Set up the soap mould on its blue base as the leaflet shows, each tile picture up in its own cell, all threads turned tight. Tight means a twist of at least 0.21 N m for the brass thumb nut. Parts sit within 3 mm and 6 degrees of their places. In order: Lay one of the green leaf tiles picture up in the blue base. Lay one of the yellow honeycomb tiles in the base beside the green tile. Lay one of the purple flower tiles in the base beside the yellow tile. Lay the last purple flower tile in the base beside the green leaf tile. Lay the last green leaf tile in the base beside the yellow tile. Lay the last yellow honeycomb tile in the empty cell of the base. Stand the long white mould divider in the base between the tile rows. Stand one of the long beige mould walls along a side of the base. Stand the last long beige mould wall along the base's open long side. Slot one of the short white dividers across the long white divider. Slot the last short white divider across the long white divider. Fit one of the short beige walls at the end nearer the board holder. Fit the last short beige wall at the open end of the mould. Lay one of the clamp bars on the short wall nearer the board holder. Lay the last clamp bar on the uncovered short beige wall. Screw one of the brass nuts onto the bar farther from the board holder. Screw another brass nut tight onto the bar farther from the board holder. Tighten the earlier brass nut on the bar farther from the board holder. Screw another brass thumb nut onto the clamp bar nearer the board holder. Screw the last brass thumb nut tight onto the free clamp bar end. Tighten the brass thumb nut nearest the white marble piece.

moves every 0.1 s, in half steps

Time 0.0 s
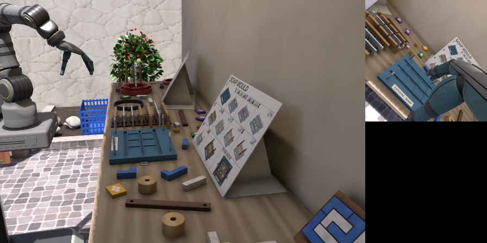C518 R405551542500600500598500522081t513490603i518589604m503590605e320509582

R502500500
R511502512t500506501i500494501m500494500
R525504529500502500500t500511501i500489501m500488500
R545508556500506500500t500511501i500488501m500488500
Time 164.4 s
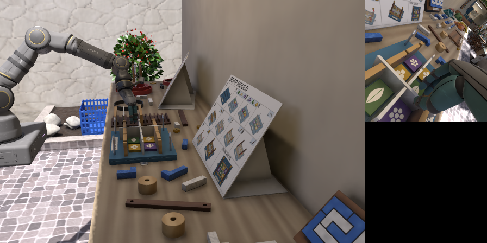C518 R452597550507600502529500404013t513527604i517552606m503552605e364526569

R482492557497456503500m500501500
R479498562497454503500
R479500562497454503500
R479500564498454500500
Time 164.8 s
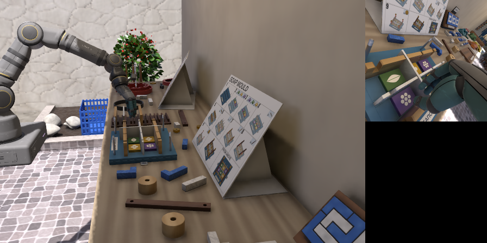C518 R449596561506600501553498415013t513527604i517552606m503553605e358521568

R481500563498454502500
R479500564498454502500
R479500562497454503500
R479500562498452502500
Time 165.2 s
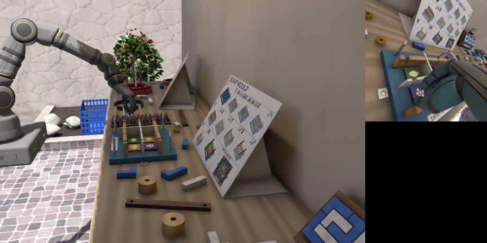C518 R445596572504600501575497434013t513527604i517552606m503553605e352518567

R481498563498452502500
R481500562498454502500
R481498563498454502500
R479500564498454502500
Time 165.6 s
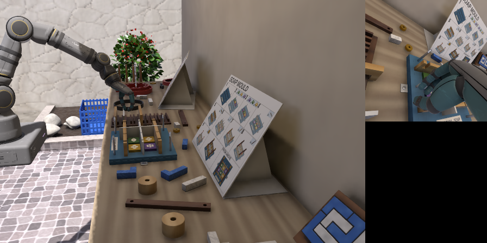C518 R441596583503600500590498457013t513527604i517552606m503553605e349516565

R479498564498452502500
R479500562498454502500
R481498562500454502500
R481500562501454504500
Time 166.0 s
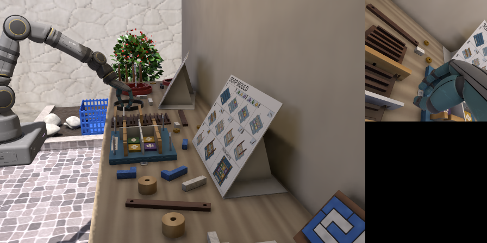C518 R437596594502600500599498484013t513527604i517552606m503553605e348515563

R481498562501454504500
R482498557500456502500
R486498548500464502500
R489500535500474502500
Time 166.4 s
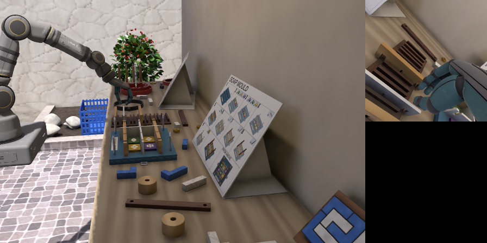C518 R434596605500600500599500510013t513527604i517552606m503553605e348514562

R494500520500484502500
hold
hold
hold
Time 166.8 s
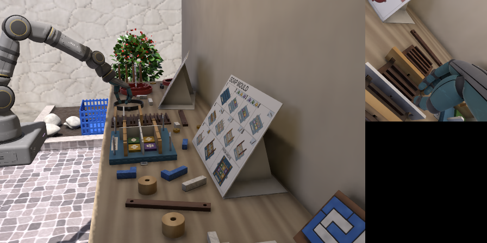C518 R433596607499600500598501518013t513527604i517552606m503553605e348514562

R502516498t500499500i500501500
R502534498
R500554500
R500564500500500498500
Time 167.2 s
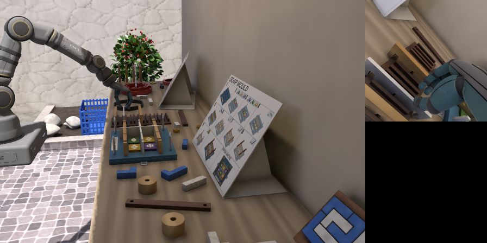C518 R433602607499600500598501517015t513526604i517553606m503553605e350516564

R500560500
R500548498
R502526498
R502512498
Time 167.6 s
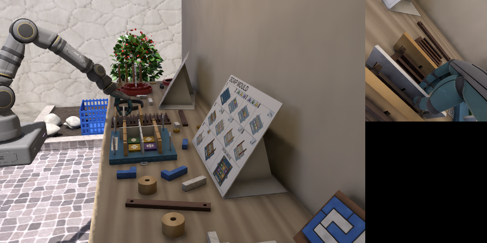C518 R433610608500600499598500518015t513526604i517553606m503553605e351518568

R502502498
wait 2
Rt501507500i500493499m500493500
hold
Ri500493500
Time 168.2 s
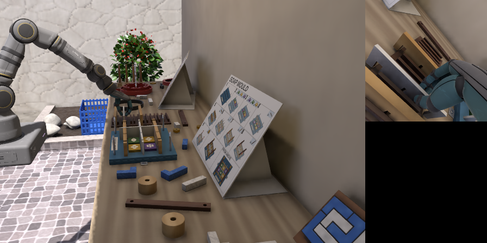C518 R433610607500600500598500517006t513530604i517548605m503548605e352518568

Ri500497500
Rt500504500i500497500m501497499
Rt499507500i500497500m501496500
Rt499509499i501496499m501495499
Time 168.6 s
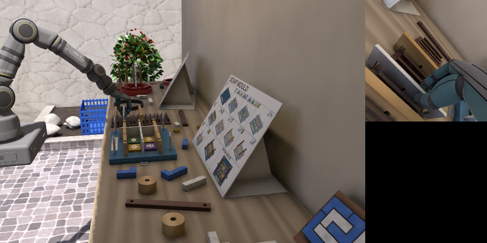C518 R433610607500600500598500517003t513531605i518546606m504546606e351518568

Rt499510498i501495499
Rt499512496i500495498m500495497
Rt499509496m500495496
hold
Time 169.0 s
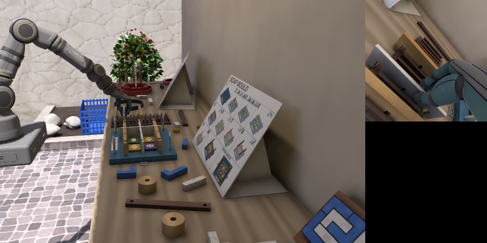C518 R433610607500600500598500517002t513532605i519546606m504546605e351518568

hold
hold
R500478498
R500452498
R502414498
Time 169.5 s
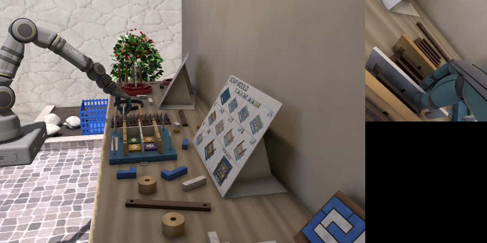C518 R433607607500600499598500517002t513531605i518546606m504546605e351517567

R503388493502502500500
R508374480502510500500
R510376463500520500500
R516404443500532500500
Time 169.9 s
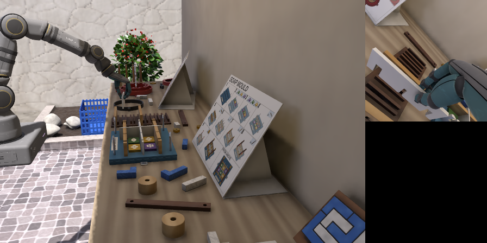C518 R434587605500600500599500513002t513531605i518546606m504546605e346513559

R521438428500542500500
R525474419500546500500
R527494416500548500500
R525506419500548500500
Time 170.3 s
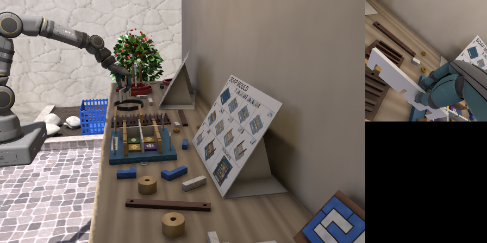C518 R437579592500600500599500487002t513531605i518546606m504546605e345512556

R525510419500548500500
R525512419500548500500
R525512417500546500500
R525510417500548500500
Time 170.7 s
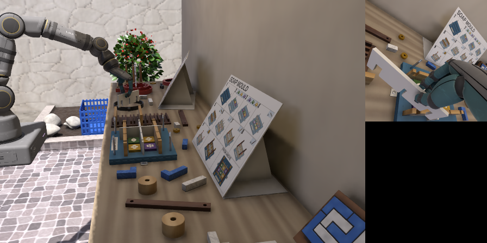C518 R442581578500600500591500459002t513531605i518546606m504546605e347513557

R525510417500548500500
R523510419500548500500
R523510419500546500500
R523510419500546500500
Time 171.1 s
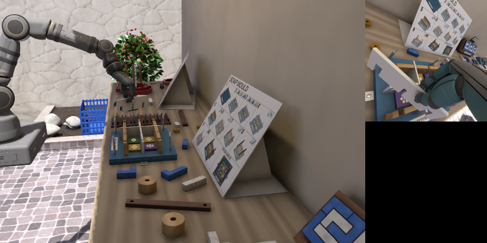C518 R446583564500600501576500435002t513531605i518546606m504546605e351515559

R525510417500546500500
R525512417500548500500
R525510417498548500500
R525510419500548500500
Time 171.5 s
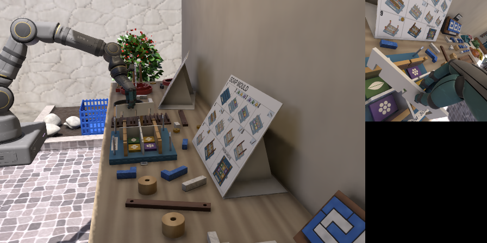C518 R450585550500600500554500416002t513531605i518546606m504546605e358518561

R523510419500546500500
R524510421500546500500
R523508425500542500500
R518508441500534498500
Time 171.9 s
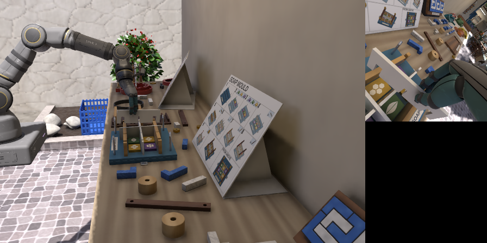C518 R455587536500600500529500404002t513531605i518546606m504546605e367524561

R513506456500524498500
R507502476500514498500
hold
hold
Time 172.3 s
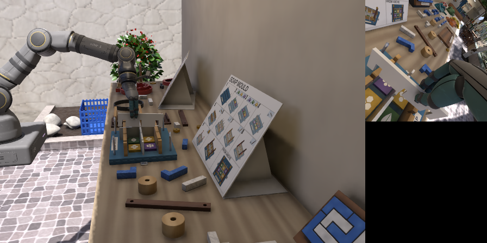C518 R457588531501600500518500402002t513531605i518546606m504546605e371527560

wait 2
R500500498
R500502498
R500506498502500498500
R498510498501500496500
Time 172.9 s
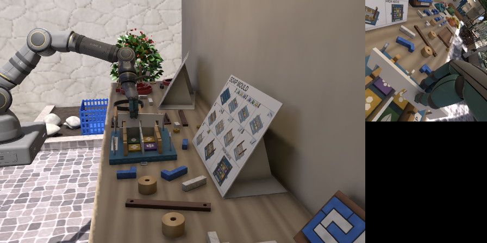C518 R456588531501600500518500402002t513531605i518546606m504546605e371527560

R498512498503500495500
R498514498503500495500
R500514498503500495500
R500514498501500496500
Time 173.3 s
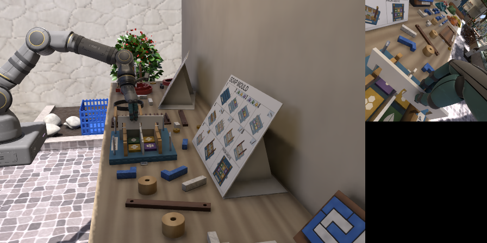C518 R456591531504600502518501402002t513531605i518546606m504546605e370526560

R500514498501500496500
R500514498501500496500
R500514498
R500512498502500498500
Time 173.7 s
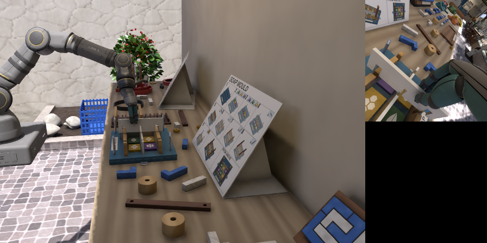C518 R456593530507600503518501402002t513531605i518546606m504546605e370526561

R500512498
R500512500
R500512500
R500512500
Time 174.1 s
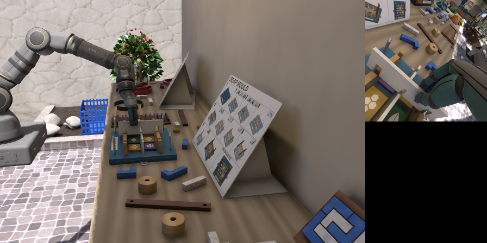C518 R456595530507600503518502402002t513531605i518546606m504546605e370526561

R500512498
R500512498
R500512498
R500512500
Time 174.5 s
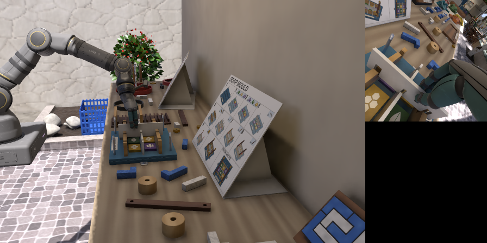C518 R456598530507600503518502402002t513531605i518546606m504546605e371527561

R500510500
hold
hold
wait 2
R502502498
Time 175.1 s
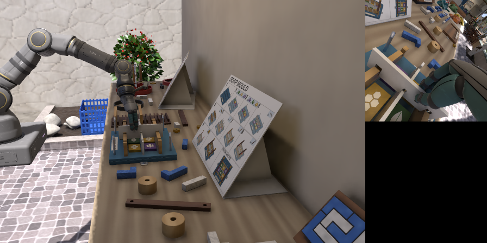C518 R456599530507600503518502402002t513531605i518546606m504546605e371527561

R502504498498500498500
R502506500
R500508500
R500510500
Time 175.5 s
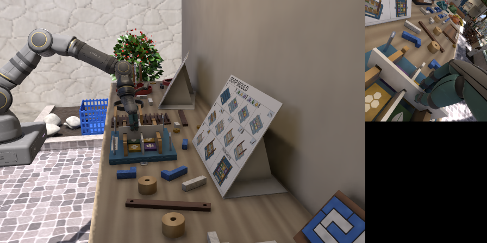C518 R456600530508600502518501402002t513531605i518546606m504546605e371528562

R500512498
R500512498
R500512498
R500512500
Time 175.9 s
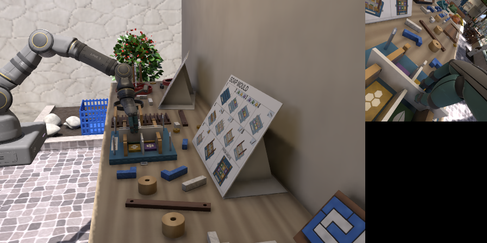C518 R456602530508600502518501402002t512531605i518546606m504546605e372528562

R500514500
R500514500
R500514498
R500514498
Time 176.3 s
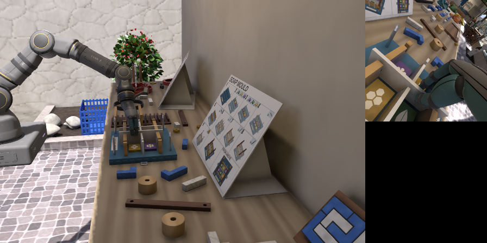C518 R456605530508600502518501402002t512531605i518546606m504546605e372529563

R500514498
hold
R502504500
hold
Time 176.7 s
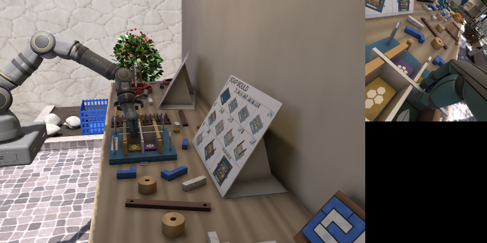C518 R456606530508600502518500402002t512531605i518546606m504546605e373530563

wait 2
Rt499502500i499500500m500500501
Rt499501500
Rt500500499i501500500m500500499
Rt500499500i501501500m500500499
Rt500499500i501502500m500502499
Rt500498500i500503500m500503500
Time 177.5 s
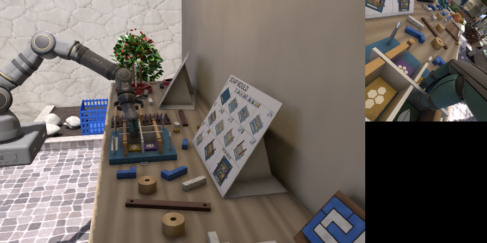C518 R456607530508600502518501402005t512529605i519547606m504547605e373530563

Rt500496500i500505500m500505500
Rt500496499i499505499
Ri499503500
Rt501499500
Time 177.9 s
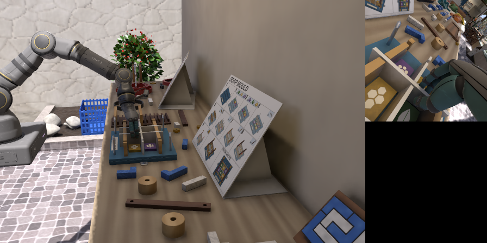C518 R456607530508600502518501402013t512526605i518552605m504552605e373530563

R500498498
R500482498
R500458500t500501500
R499440513500492500500m500501501
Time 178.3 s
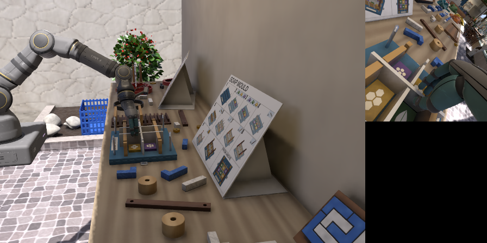C518 R456603530508600502518501402014t513526605i518552606m504552605e372529563

R498438527498484500500
R498454549498472500500
R498476566497462503500
R497492580497456503500
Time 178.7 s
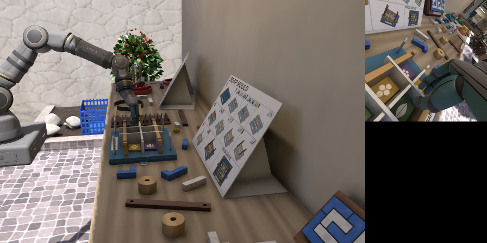C518 R456595539507600502535499406014t513526605i518552606m504553606e367525563

R496498585497452503500
R496500585498452500500
R495500583498452500500
R496500585497452503500
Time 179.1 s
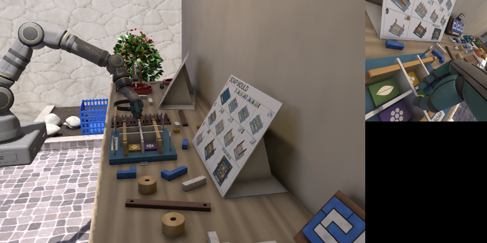C518 R455595554506600502560498420014t513526605i518552606m504553606e362522564

R498500584497452503500
R498500584497452503500
R498500584498452502500
R496498585498452502500
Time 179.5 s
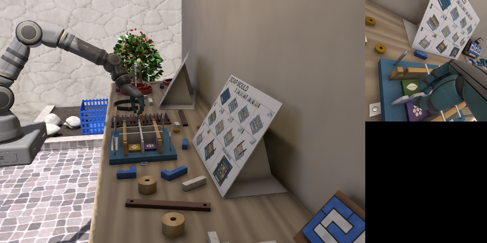C518 R454595569504600501581497441014t513526605i518552606m504553606e359520565

R495500583498452502500
R496500585498454502500
R496500585500452502500
R498500584500452502500
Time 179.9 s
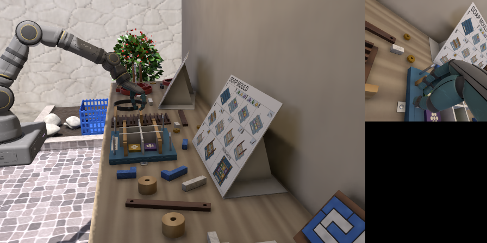C518 R453596584502600500594498466014t513526605i518552606m504553606e358520565

R497500582500452502500
R497498582498452502500
R496498585498452502500
R495500583498454502500
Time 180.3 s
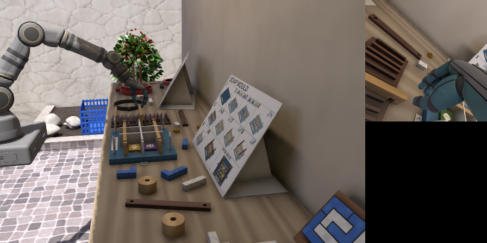C518 R452595599501600500600499495014t513526605i518552606m504553606e359520565

R497500579500456502500
R498500564502464502500
R500498547502472500500
R500500527500484500500
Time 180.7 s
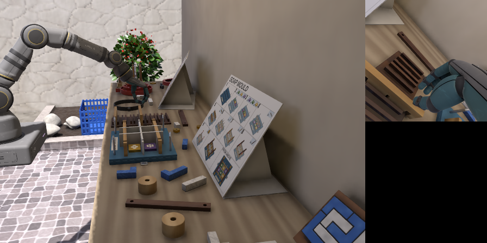C518 R451596610500600500599500516014t513526605i518552606m504553606e362522566

R501498512500492500500
hold
hold
hold
R500516498t500497500i500503500m500503500
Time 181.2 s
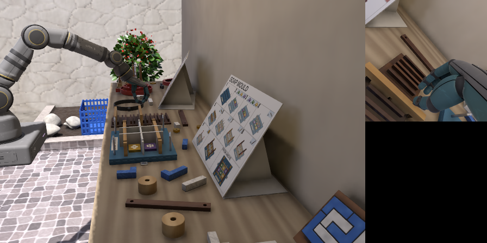C518 R451595611500600500598500518014t513526605i518552606m504553606e362523566

R501536496t500496500i500504500
R501556496
R501566496
R500560498
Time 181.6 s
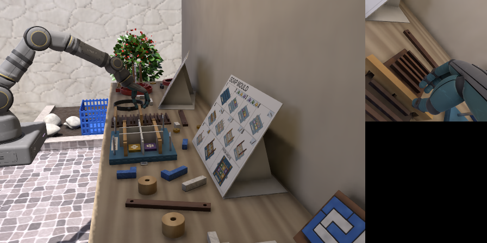C518 R452603611500600500598500518021t513522605i518556606m504556606e364525567

R500550498
R500526498502500500500
R500512498
hold
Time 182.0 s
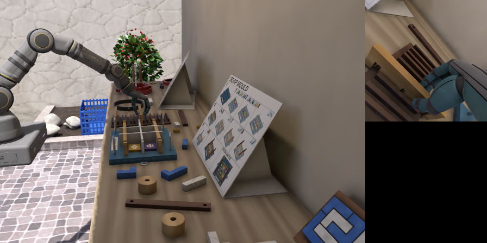C518 R451610611500600500598500518021t513522605i518556606m504556606e365526569

hold
Rt501507500i500495500m500494500
Ri500493500m500493500
hold
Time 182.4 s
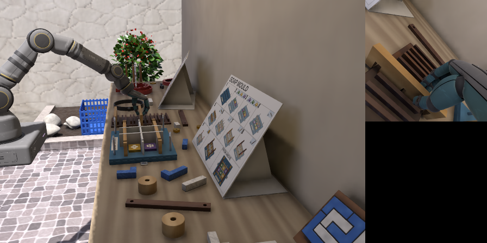C518 R451610611500600500598500518011t513527605i518552606m504551606e365526569

hold
Rt500503499i500498499m500498499
Rt500505499i500497499m499497498
Rt500507498i499496498m499496497
